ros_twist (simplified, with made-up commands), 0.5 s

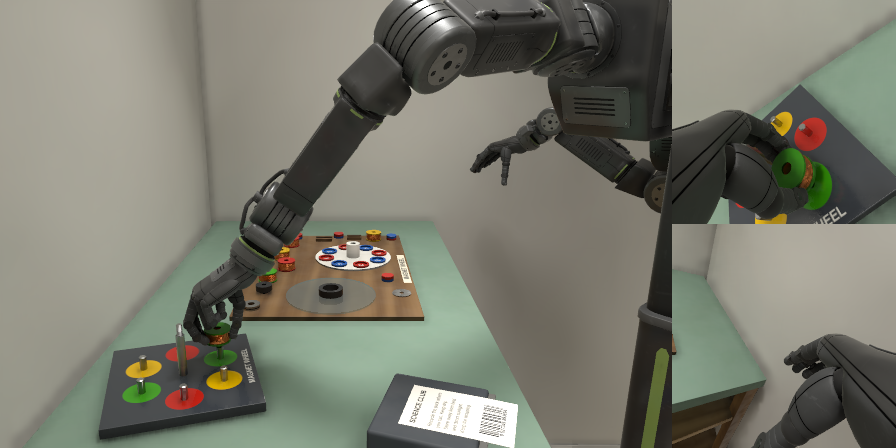R 431 -146 157, 20 29 -93, 98 -5 20, 81, tips 13 -10 103, 18 89 104, 3 90 105, -11 90 102, -24 88 86. L 271 710 56, 0 0 -100, -40 -92 0, 28, tips 13 -19 104, 20 -61 106, 5 -58 105, -8 -36 47, -18 -35 43. Base. Camera -411 1044 430, 75 -61 -27, -63 -77 -1

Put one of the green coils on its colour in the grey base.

right_twist: {linear: {x: 0.000, y: 0.000, z: 0.000}, angular: {x: 0.00, y: 0.00, z: 0.00}}
right_gripper: {position: 0.081}
right_thumb: {thumb_x: 0.000, thumb_y: 0.000, thumb_z: 0.000}
right_index: {index_x: 0.000, index_y: 0.000, index_z: 0.000}
right_middle: {middle_x: 0.000, middle_y: 0.000, middle_z: 0.000}
right_ring: {ring_x: 0.000, ring_y: 0.000, ring_z: 0.000}
right_little: {little_x: 0.000, little_y: 0.000, little_z: 0.000}
left_twist: {linear: {x: -0.008, y: -0.002, z: -0.012}, angular: {x: 0.00, y: 0.00, z: 0.00}}
left_gripper: {position: 0.014}
left_thumb: {thumb_x: 0.000, thumb_y: 0.000, thumb_z: 0.000}
left_index: {index_x: 0.000, index_y: 0.000, index_z: 0.000}
left_middle: {middle_x: 0.000, middle_y: 0.000, middle_z: 0.000}
left_ring: {ring_x: 0.000, ring_y: 0.000, ring_z: 0.000}
left_little: {little_x: 0.000, little_y: 0.000, little_z: 0.000}
cmd_vel: {linear: {x: 0.000, y: 0.000}, angular: {z: 0.000}}
